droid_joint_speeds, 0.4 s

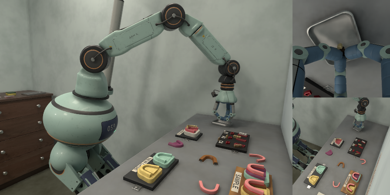R joints -22 45 78 -5 46 14, 530 223 754, 1 1 -100, 98 18 1, 2, tips 0 -7 133, 12 7 132, -5 1 133. Torso joints 186. Base. Camera 464 -772 1008, -32 93 -16, 95 33 2

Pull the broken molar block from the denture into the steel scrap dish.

[0.01, 0.05, -0.02, 0.00, -0.04, 0.00, 1.00, 0.000, -0.016, 0.011, 0.010, 0.007, 0.013, -0.018, 0.010, 0.015, 0.000, 0.000, 0.000, 0.000]
